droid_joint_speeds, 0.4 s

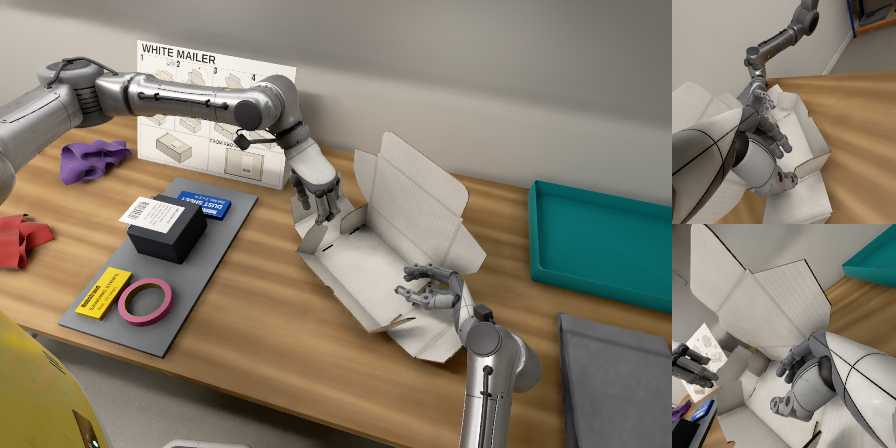R joints 30 28 -26 90 90 -52 33, 637 -31 85, -37 88 -29, 93 34 -17, 29, tips 15 27 135, 25 73 135, 6 72 135, -11 43 71. L joints 50 61 -50 113 93 -61 -32, 587 193 136, 4 1 -100, -9 100 1, 29, tips 15 -28 135, 26 -73 135, 7 -73 135, -11 -44 71. Torso joints 762. Base. Camera 233 -254 754, 45 48 -76, 75 -66 3

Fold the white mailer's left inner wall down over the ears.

[0.10, 0.03, -0.06, -0.03, 0.00, -0.12, 0.23, 0.72, 0.000, 0.000, 0.000, 0.000, 0.000, 0.000, 0.002, 0.002, 0.001, 0.000, 0.003, 0.002, -0.01, -0.01, -0.04, 0.08, -0.11, 0.01, 0.02, 0.72, 0.000, 0.000, 0.000, 0.000, 0.000, 0.000, 0.000, 0.000, 0.000, 0.000, 0.000, 0.000, 0.000, 0.000, 0.000, 0.000]
